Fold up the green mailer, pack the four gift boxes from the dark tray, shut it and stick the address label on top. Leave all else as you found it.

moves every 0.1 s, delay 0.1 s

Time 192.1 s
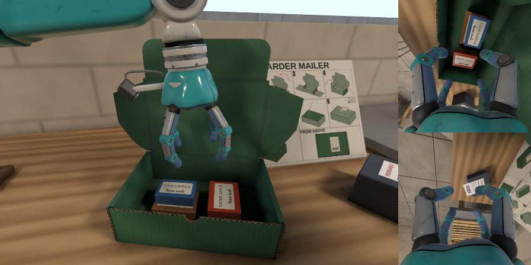C526 R591500299500600500538500592055t500466623i534500623m500535623r466500623e633461242 L495542317512599497420512559074t500542623i545500623m500455623r454500623e418496301 E507525

R472498532503482513500 L442473504491472489500t500496500i495500500m500505500r505500500e434494477
R463498539505478516500 L442472509490472489500t500495500i495500500m500505500r505500500
R461498538506478516500 L444471512488473489500t500495500r503500500
R460498535508478516500 L447472517487473489500t500498499i496500499m500503499r504500499
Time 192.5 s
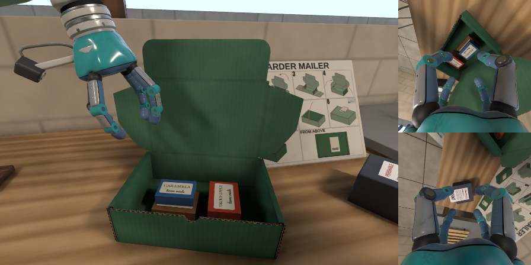C526 R580500311483599503517500599055t500466623i534500623m500535623r466500623e628465252 L470531319531595494407531518061t500538623i537500623m500463623r462500624e389494292 E507525

R457497533509478516500 L451474526486472489500t500495499i491500498m500509498r510500498
R455498530510479516500 L461480539484473489500t500498500i500500499m500501500r501500500
R454498528512480516500 L475488549483474489500i502500501m500498501
R453498525513481516500 L497501552482474490500i504500501m500496501
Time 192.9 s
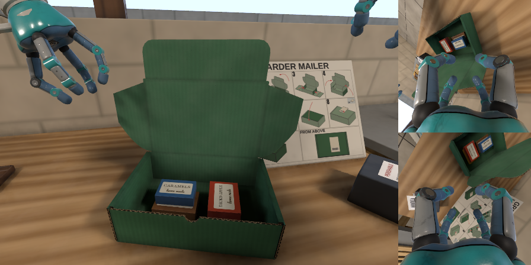C525 R561500326458591505485488598055t500466623i534500623m500535623r466500623e618472265 L449520331549586490416545471050t500533623i530500622m500470622r469500622e376491284 E507525

R451499522514482516500 L513512547482476491500
R450499521516482516500e474516518 L513511528489486495500
R453498518515484514500 L506503508
R470497509510490509500 L501499499500499500500
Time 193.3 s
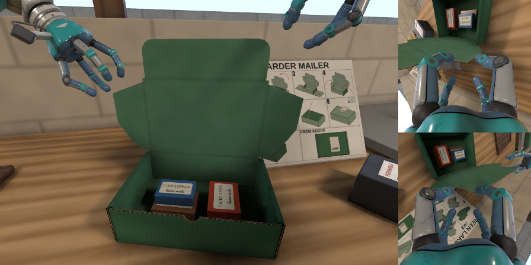C526 R539499337436576507464462585055t500466623i534500623m500535623r466500623e607479273 L451523350563577488436543436054t500534623i534500623m500466623r466500623e387494291 E507525

hold
hold
R501499499
R498500499t500503501i497500501m500497501r505500500 L501500499t500496500i496500500m500504500r505500500
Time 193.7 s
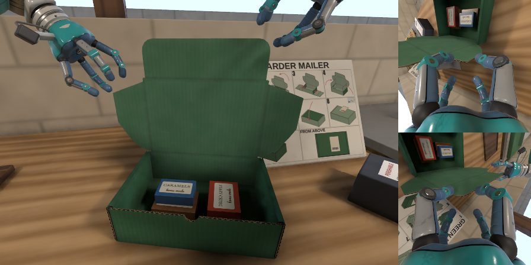C526 R531499340429570508460452578055t500466623i534500623m500535623r466500623e602482276 L452523350563577488437543435054t500534623i534500623m500466623r466500623e387494291 E507525

R491507498t500504501i496500501m500496501r506500500 L507507498501500500500t500495500i495500500m500505500
R484514498501500500500t500504500i496500500m500495500 L514515496502500500500t500495500i495500500m500505500r505500500
R480517498502500499500t500506500i494500500m500494500r506500500 L517520496503501500500t500495500i495500500m500505500r506500500
R481516498t500506500i494500500m500494500r506500500 L516518496t500495500i495500500m500505500r505500500e503507499
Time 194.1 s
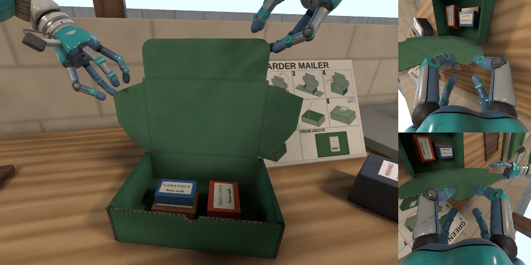C526 R527502340429570508460451578049t500469623i531500623m500531623r470500623e601484277 L455526350563577489437543436046t500529623i530500623m500470623r470500623e388496291 E507525

R488510498501500500500t500505500i495500500m500495500r506500500 L510510497501500500500t500495500i495500500m500505500r506500500e501504498
Rt500506500i495500500m500494500r506500500 L503502498t500495500i495500500m500505500r506500500
Rt500506500i494500500m500494500r506500500 Lt500495500i495500500m500505500r506500500
Rt500505500m500494500r506500500 Lt500495500i495500500m500505500r506500500
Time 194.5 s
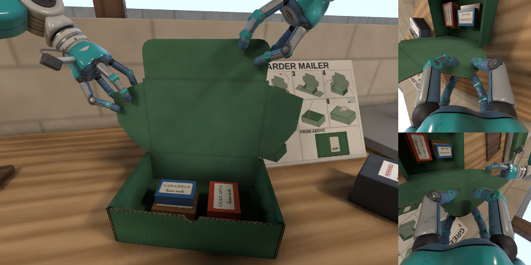C526 R522507340430571509460450577036t500476623i525500623m500525623r477500624e599486277 L459532349563577491436545437035t500523623i525500623m500475623r476500623e389499291 E507525

Rt500506500i494500500m500494500r506500500 Lt500495500i495500500m500505500r506500500
Rt500506500i494500500m500494500r506500500 Lt500495500i495500500m500505500r506500500
Rt500506500i494500500m500494500r506500500 Lt500495500i495500500m500505500r506500500
Rt500506500i494500500m500494500r506500500 Lt500495500i495500500m500506500r506500500
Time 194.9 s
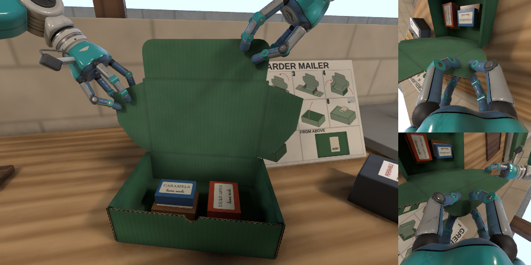C526 R522507340430571509460450577022t500483623i519500624m500519624r483500624e599486277 L459532349563577491436545437023t500517623i519500623m500481623r483500624e389499291 E507525

Rt500506500i494500500m500494500r506500500 Lt500495500i495500500m500506500r506500500
Rt500506499i494500499m500494499r507500499 Lt500495500i494500500m500506500r506500500
Rt500506500i494500500m500494500r502500499 Lt500500499i494500500m500506500r507500500
R500499498502500500500t500505500i494500500m500494500 Li494500499m500506499r507500499
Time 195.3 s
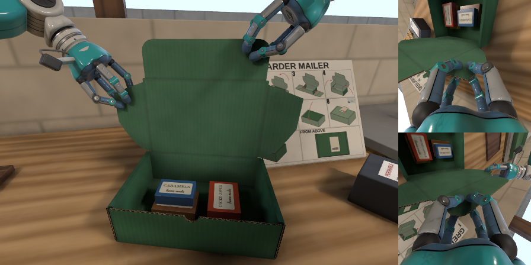C526 R522507340430571509460450577009t500490623i512500624m500512624r489500624e599486277 L459532349563577491436545437012t500512624i514500624m500487624r489500624e389499291 E507525

R499500493511500498500t500500499i495500500m500499500 Li499500499m500506499r505500499
R498501488521500497500t500499499i493500499 Lt500501500m500506499r502500498
R498502485526500497500t500510495i488500493m500486492r513500494 Lm500505500
R498503485526500497500t500523486i472500478m500468476r530500479 Lt500495498i488500495m500509495r512500494
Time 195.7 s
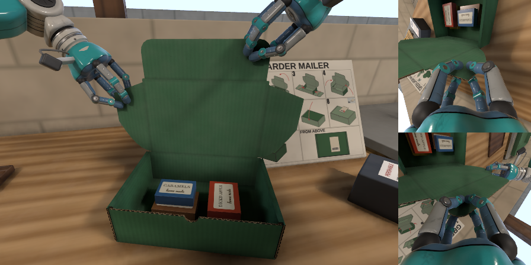C526 R522508338432570521459439568007t500491623i508500624m500511625r488500624e604488274 L459532349563577491436545437008t500513622i513500624m500492624r492500624e389499291 E507525

R498505486526499496500t500532474i462500459m500457457r539500461 Lt500482489i470500480m500526479r530500478
R498507487527499496500t500533470i461500454m500456451r539500457 Lt500473478i459500461m500537459r541500458
R499509488527500497500m500457452r539500458 Lt500473477i458500455m500539454r543500450
R499511489527500497500m500457453r538500459 Lt500475479i460500456m500538455
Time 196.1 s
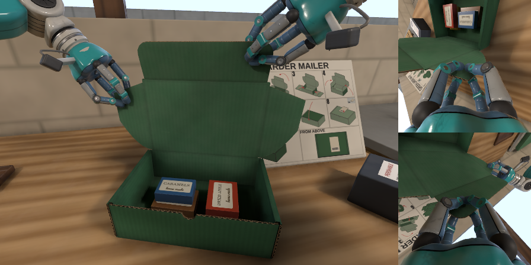C525 R521509333435560547455420540002t500494623i506500623m500509623r493500622e613492267 L459532349563577491436545437000t500509620i510500623m500495622r494500623e389499291 E507525

R499512490526500496500t500532471 Lr542500451
R499514491526500496500 L499498500500500500500
R500515493527501496500
R500514494525501496500
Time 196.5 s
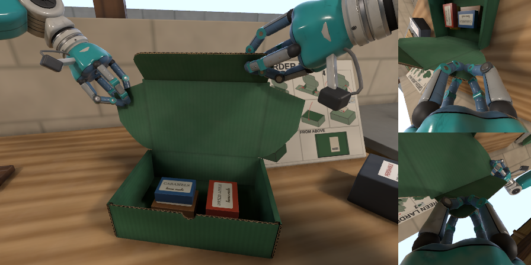C525 R521513329437540567451413505001t500494623i506500623m500509623r493500622e617504260 L459532349564577491437545437000t500508620i510500623m500495622r494500623e389499291 E507525

R500510497515501498500
R501505500505501499500
R501503501
hold
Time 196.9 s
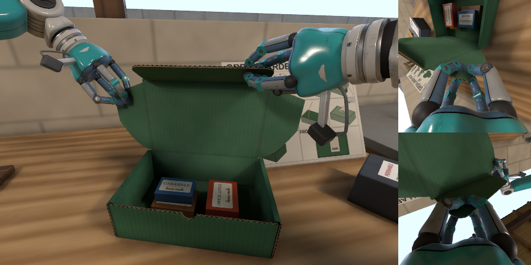C525 R520515327439525575448416485001t500494623i506500623m500509623r493500622e616515254 L459532349564577491437546438000t500508620i510500623m500495622r494500623e389499291 E507525

R501504501501501500500 Lt500476480r542500450
R501508500511501499500
R501513499521501497500
R501516499525501497500
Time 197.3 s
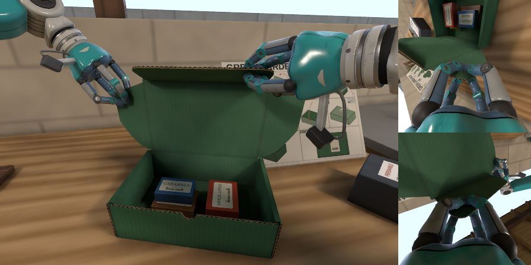C525 R520516327439519577447418479001t500494623i506500623m500509623r493500622e615519252 L459532349564577491437546438000t500508620i510500623m500495622r494500623e389499291 E507525

R501516500526501497500
R501517501526501496500
R501517503526501496500 Lt500477481i460499456m500538454r542499450
R501517504527501497500
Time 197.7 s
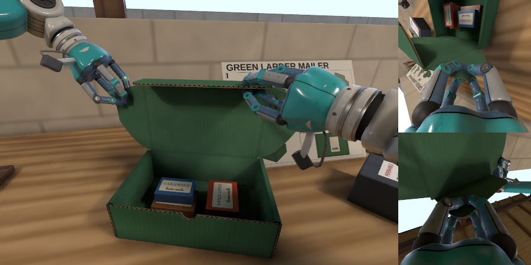C525 R520521327439492579443435450001t500494623i506500623m500509623r493500622e607537239 L459532349564577491437545437000t500508620i510500623m500495622r494500623e389499291 E507525

R501516504524501497500 L500498499t500479483i461499460m499537458r541499454
R501512502515501498500 Lt500484489i466499470m499532468r536499465
Lt500482487i464499467m499534465r538499461
Lt500479485i462499462m499536460r540499456
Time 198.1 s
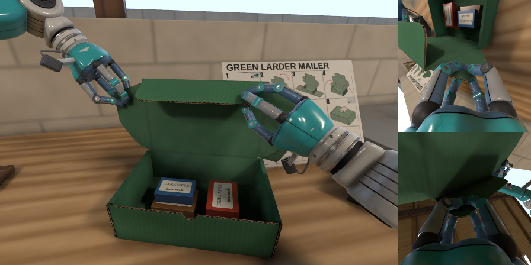C525 R521526328438469572440458431001t500494623i506500623m500509623r492500622e588552227 L459532349564577491437545437000t500508620i510500623m500495622r494500623e389499291 E507525

Lt500477481i460499456m499538454r542499449
Li460499456r542499449
Li460499456r542499449
Li460499456m499538454r542499449
R501502501497500501500
R500497500488500502500
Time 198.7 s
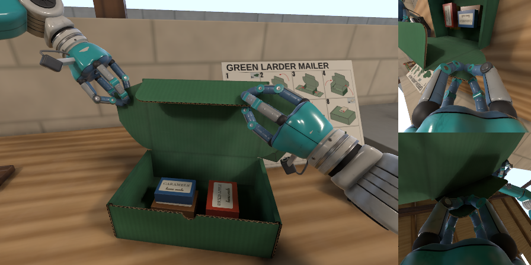C525 R520526328439469572440459431001t500494623i506500623m500508623r492500622e587552227 L459532349564577491436545438000t500508620i510500623m500495622r494500623e389499291 E507525

R500491499478500503500t500531472i461500453m500458452r538500460 Lt500477482i460499456m499538454r542499449
R501488498473500504500 Li460499456m499538454r542499449
R501487498472500504500 Li460499456m499538453r542499449
R501487500472500503500 Lt500479484i461498460m499537457r541499453
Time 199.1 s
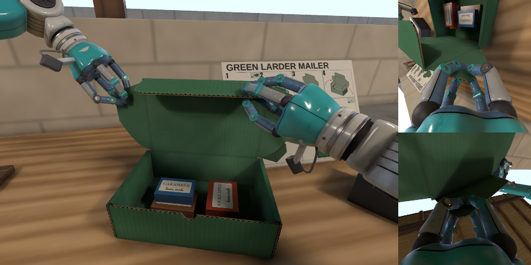C525 R520523327439486578442440445001t500494623i506500623m500508623r492500622e603541236 L459532349564577491437545437000t500508620i510500623m500495622r494500623e389499291 E507525

R501487501473500503500 Li461498459m499537456r541499452
R501487502473500504500 Li461498460m499537457r541499453
R501486503473500504500 Lt500485490i466498470m499533468r537498464
R501486504473500503500 Lt500486491i467498472m499531470r536498466
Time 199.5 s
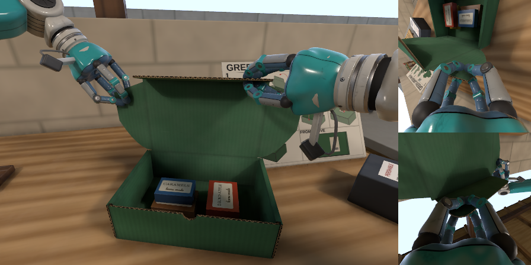C525 R520518328440515578446420474001t500494623i506500623m500508623r492500622e615520251 L459532349564577491437545437000t500508620i510500623m500495622r494500623e389499291 E507525

R501487504475500503500 Li467498472m499532469r536498465
R501491502485500502500e504469512 L500498499i467498472m499532469r536498465
R501495499495500501500 Li467497472m499532469r536498465
Li467497472m499532469r536498465
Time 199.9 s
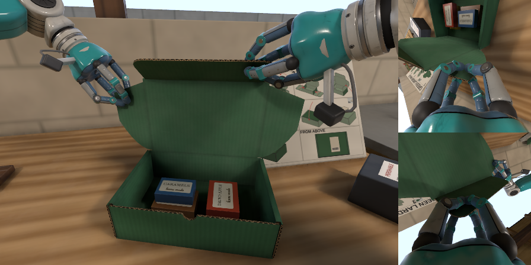C526 R521514329439538569449414502001t500494623i506500623m500508623r492500622e618502260 L459532349564577491437545437000t500509621i510500623m500495622r494500623e389499291 E507525

R500498499 Lt499483488i464498467m499535463r539498459
Rt500525480i466500466m500464467r532500472 Lt499478484i461498459m499538455r542498451
Rt500509495i486500492m500485492r513500493 Lt499477482i460498456m499538452r542499447
Rt500499500i501500500m500501500r499500500 Lt499482487i463498465m499535462r539498458
Rt500498500i502500500m500502500r498500500 Lt499487491i468497472m499532469r536498465
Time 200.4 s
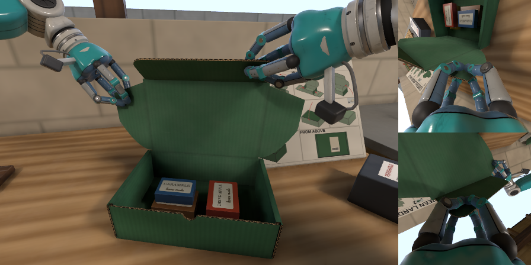C526 R521514329439538569449414503002t500494623i506500623m500509623r492500622e618501260 L459532349563577491436545437000t500508620i510500623m500495622r494500623e389499291 E507525

Rt500498499i503500499m500503499r497500499 Li468497472m499532469r536498465
Rt500497499i504500499m500503499r497500499 Li468497472m499532469r536498464
Rt500488499i514500499m500511499r487500500 Li468497472m499532468r536498464
R500498498t500477499i522500500m500522499r476500500 Li468497472m499532468r536498464
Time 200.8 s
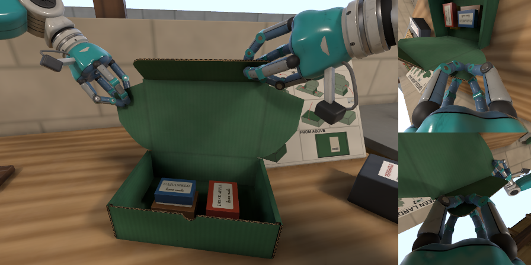C526 R521514329439538569450414503009t500490623i510500623m500512623r489500622e618502260 L459532349563577491436545437000t500509621i510500623m500495622r494500623e389499291 E507525

Rt500476500i523500501m500522500r477500501 Li468497473m499532469r536498465
Rt500485500i516500500m500515500r486500500 Li468497473m498532469r536498465
Ri508500500r494500500 Lt499486492i468497473m498532469r536498464
Rt500500501m500502500 Li468497473m498532469r537498464
